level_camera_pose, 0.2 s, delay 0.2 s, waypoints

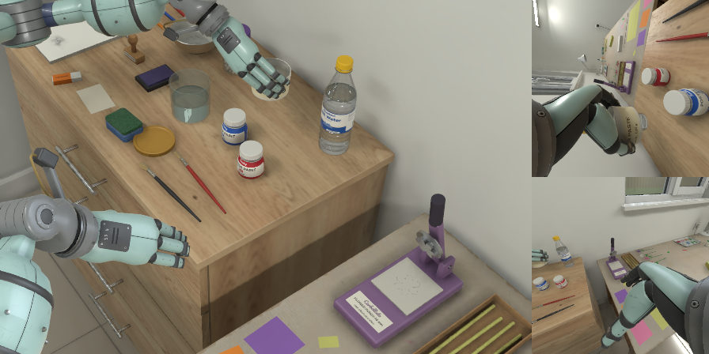R -148 815 673, -3 84 54, 100 7 -5, 96, tips 15 -12 123, 21 106 124, 4 106 125, -13 107 122. L 34 917 1163, 65 72 24, -36 1 93, 67, tips 17 -8 125, 21 -89 125, 4 -91 125, -12 -89 122. Camera 1061, 2 71 70, 100 -3 0
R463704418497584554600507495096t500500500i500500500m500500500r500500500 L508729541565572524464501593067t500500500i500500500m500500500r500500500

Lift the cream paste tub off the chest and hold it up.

R466706421496574567600508498096 L504726528566572523467500594053t501453487i499528497m501516498r501507500
